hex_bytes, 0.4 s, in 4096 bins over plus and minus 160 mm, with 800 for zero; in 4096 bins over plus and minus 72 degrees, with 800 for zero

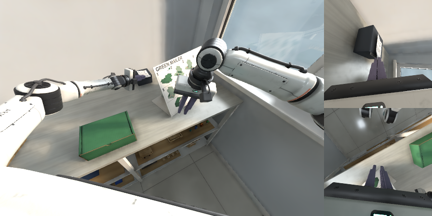R 92 370 309, -12 98 13, -97 -14 18, 16. L -138 445 691, 46 38 81, 18 -93 33, 0. Base. Head 11 49. Camera 1315, 0 75 66, 100 0 0

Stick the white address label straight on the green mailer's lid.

800800800800800800E077C09457347FF805803FFF800800800800800
